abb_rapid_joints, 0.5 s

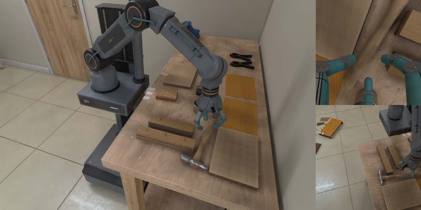R joints -74 45 75 -16 63 155, 227 597 945, 2 10 -99, -15 -98 -11, 55, tips 0 -35 146, 30 18 147, -31 18 147. Torso joints 506. Camera 823 595 1502, -73 -26 -63, -34 94 0
MoveAbsJ [-73.9,44.9,75.5,-15.8,62.6,155.2], vmax, fine, tool0;
g_MoveTo 55.0;
Set_thumb [0.0,-35.4,146.1];
Set_index [30.4,18.0,147.1];
Set_middle [-30.9,18.0,147.0];
Set_torso [506.4];

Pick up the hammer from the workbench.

MoveAbsJ [-73.9,48.0,78.2,-13.6,55.8,157.1], vmax, fine, tool0;
g_MoveTo 55.2;
Set_thumb [0.0,-35.5,146.1];
Set_index [30.5,18.1,147.1];
Set_middle [-30.9,18.2,147.0];
